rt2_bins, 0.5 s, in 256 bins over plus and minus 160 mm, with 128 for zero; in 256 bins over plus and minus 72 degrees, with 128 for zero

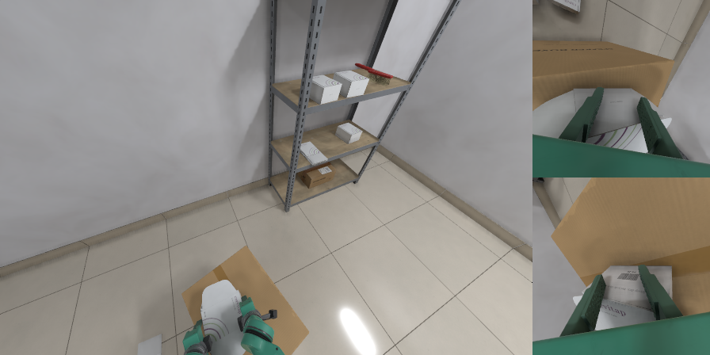R 391 81 576, 42 24 -87, -79 -37 -48, 55. L 312 246 575, 45 18 -87, 79 38 49, 56. Base. Head 0 47. Camera 280 0 1478, 68 0 -73, 0 -100 0

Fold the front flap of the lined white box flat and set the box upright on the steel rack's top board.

0 126 131 128 128 128 128 121 130 124 127 128 128 128 119 128 128 128 128 128
